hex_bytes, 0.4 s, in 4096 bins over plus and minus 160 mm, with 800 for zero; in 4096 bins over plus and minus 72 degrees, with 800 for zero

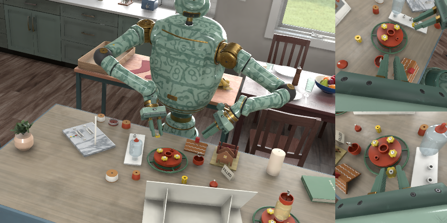R 57 951 1456, 27 68 -69, -93 -2 -37, 25. L 265 896 1399, -70 71 -11, -15 1 99, 13. Base. Camera 1855, 5 50 87, 99 -11 0

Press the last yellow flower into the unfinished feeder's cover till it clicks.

9196209178068077F4FEE800800800800800800E09800800800
